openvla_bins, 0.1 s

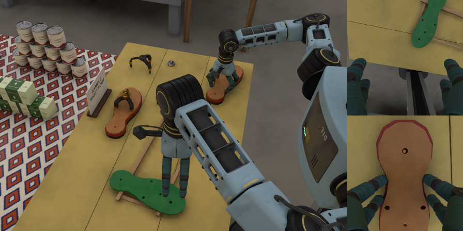R 198 -128 1391, -2 66 75, -88 -37 31, 51, tips 18 -33 130, 19 34 131, -19 44 131, -19 -44 131. L 6 116 760, -2 68 73, 7 -73 68, 112, tips 19 66 131, 19 -66 131, -19 -66 131, -19 66 131. Base. Camera 957, 2 -68 -73

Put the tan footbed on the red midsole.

128 128 128 128 128 128 193 128 127 128 128 128 128 128 126 128 128 127 128 128 128 128 128 128 128 255 128 128 128 128 128 128 128 128 128 128 128 128 128 128 128
